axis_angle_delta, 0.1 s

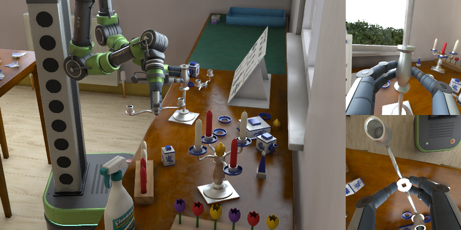R 296 -399 836, 1 0 -100, -1 100 0, 21, tips 0 -20 145, 12 19 146, -12 18 146. L 399 -272 895, 77 -64 1, -64 -77 0, 26, tips 0 23 145, 12 -20 146, -12 -20 146. Base. Camera 291 -1853 1578, 4 88 -47, 100 -5 0

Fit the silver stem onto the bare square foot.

right position: 0.0 0.0 0.1; gripper: 0.6; thumb: 0.0 2.0 -0.8; index: 0.0 -1.8 -0.7; middle: 0.0 -1.5 -0.5
left position: -0.1 0.0 -3.4; gripper: 1.1; thumb: 0.0 -2.1 -0.8; index: 0.0 1.6 -0.6; middle: 0.0 1.7 -0.6
base: 0.0 0.0 0.0
